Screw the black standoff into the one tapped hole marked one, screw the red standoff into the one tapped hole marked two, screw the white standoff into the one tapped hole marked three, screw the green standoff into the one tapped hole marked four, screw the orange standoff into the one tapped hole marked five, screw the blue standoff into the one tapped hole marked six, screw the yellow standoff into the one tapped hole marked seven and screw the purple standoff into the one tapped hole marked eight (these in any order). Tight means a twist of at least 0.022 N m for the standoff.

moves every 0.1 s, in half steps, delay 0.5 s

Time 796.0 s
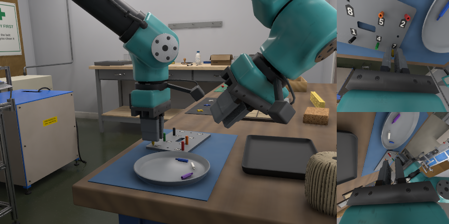C513 R520535377438573530422450462014 L488552408500600500472500404012

L500500500500394500500
L500500500500394500500
L500500500500396500500
L500500500500396500500
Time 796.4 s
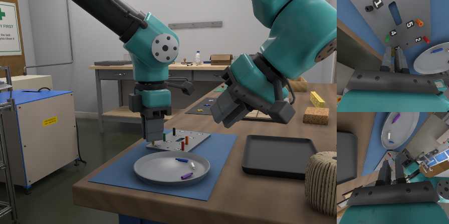C513 R520535377438573530422450462014 L488552408500600500550500413012

L500500500500394500500
L500500500500398500500
L500500500501396502500
L500500500501394502500
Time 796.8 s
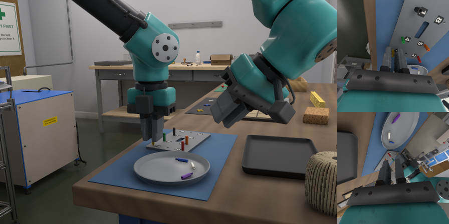C513 R520535377438573530422450462014 L488552408500600500597500475012

L500500500502394499500
L500500500502396499500
L500500500500414500500
L500502500500436500497
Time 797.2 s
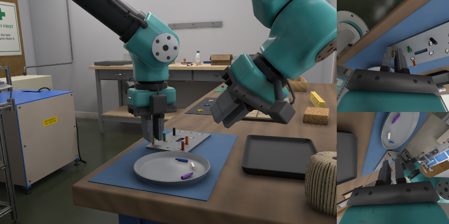C513 R520535377438573530422450462014 L488552408500600500586500551012

L500500500500478500497
L500500500500520500497
L500500500500558500500
L500500500500588500500
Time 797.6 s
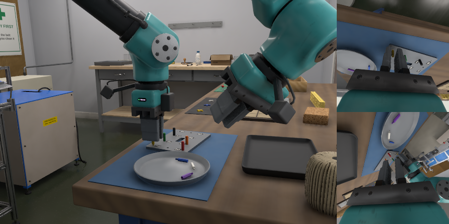C513 R520535377438573530422450462014 L488552408500600500533500594012

L500500500500602500500
L500500500500606500500
L500500500500606500500
L500500500498606501500
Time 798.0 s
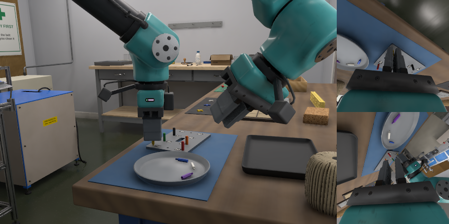C513 R520535377438573530422450462014 L488552408500600500500500600006

L500500500498606501500
L500500500500604500500
L500500500500604500500
L500500500498606501500
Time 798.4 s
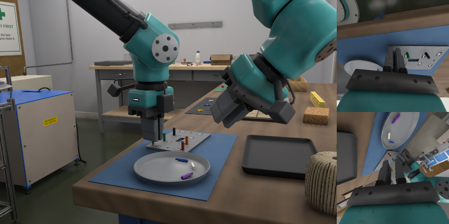C513 R520535377438573530422450462014 L488552408500600501569500572005

L500500500498604501500
L500500500500606500500
L500500500500606500500
L500500500500606500500
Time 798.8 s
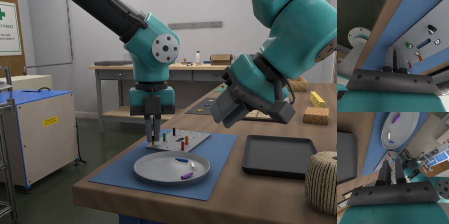C513 R520535377438573530422450462014 L488552408500600501600500501005

L500500500500604500500
L500500500500606500500
L500500500500604500500
L500500500500604500500
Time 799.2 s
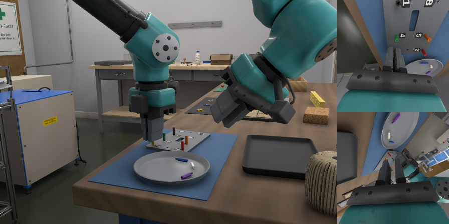C513 R520535377438573530422450462014 L488552408500600500570500429005

L500500500500604500500
L500500500500604500500
L500500500500604500500
L500500500500606500500
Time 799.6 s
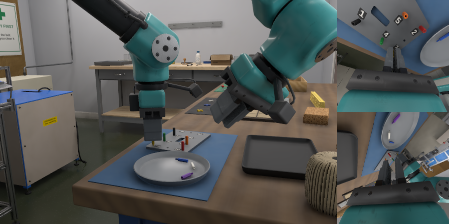C513 R520535377438573530422450462014 L488552408500600500508500400005

L500500500500604500500
L500500500500604500500
L500500500500604500500
L500500500500606500500
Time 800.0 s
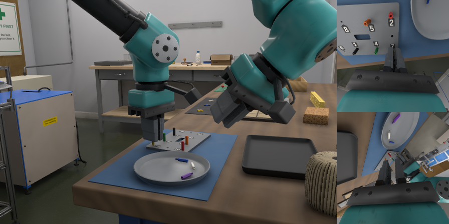C513 R520535377438573530422450462014 L488552408500600500435500424005

L500500500500606500500
L500500500500592500500
L500500500500568500500
L500500500500544500500
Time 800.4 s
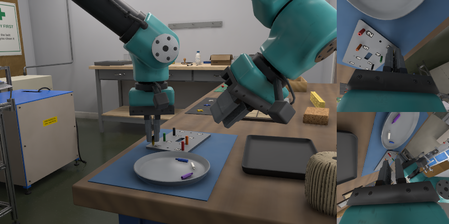C513 R520535377438573530422450462014 L488552408500600500400500504005

L500500500500520500500
hold
hold
L500500500500480500510
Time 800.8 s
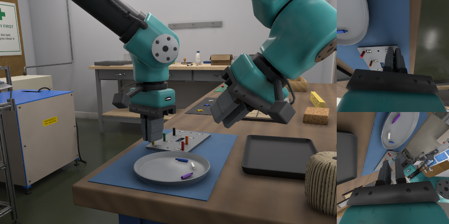C513 R520535377438573530422450462014 L488552408500600500431500572005

L500500500500456500508
L500500500500430500500
L500500500500408500500
L500500500500396500500
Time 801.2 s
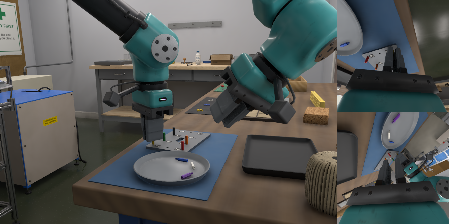C513 R520535377438573530422450462014 L488552408500600501447499585005

L500500500500394500500
L500500500500396500500
L500500500500394500500
L500500500500394500500
